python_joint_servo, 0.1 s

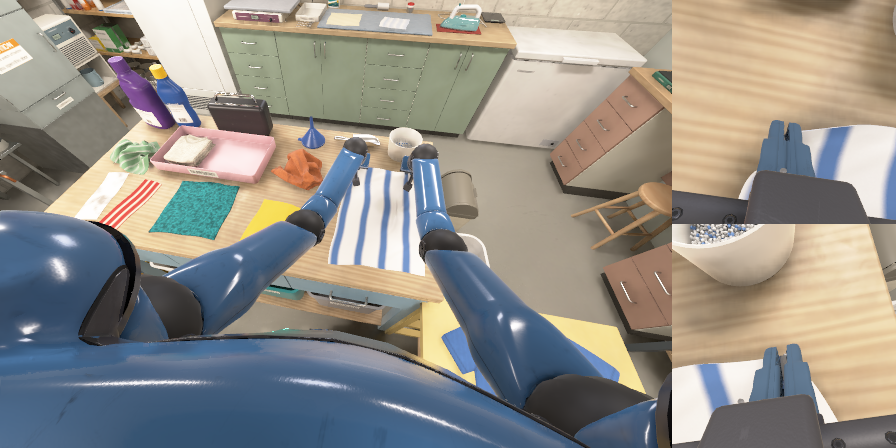R joints -8 46 50 -5 -62 8, 809 -136 51, 57 0 -82, 0 -100 0, 7. L joints -13 45 52 -8 -64 15, 792 76 51, 56 0 -83, 0 -100 0, 3. Torso joints 698. Base. Camera 97 15 709, 52 11 -85, 21 -98 0
right.servo_j([-0.131, 0.811, 0.864, -0.082, -1.079, 0.146])
right.gripper.move(0.007)
left.servo_j([-0.233, 0.792, 0.902, -0.145, -1.116, 0.255])
left.gripper.move(0.003)
torso.move(0.698)
base.move(0.000, 0.000, 0.000)

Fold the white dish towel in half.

right.servo_j([-0.132, 0.785, 0.963, -0.081, -1.153, 0.141])
right.gripper.move(0.005)
left.servo_j([-0.237, 0.769, 0.997, -0.143, -1.188, 0.247])
left.gripper.move(0.006)
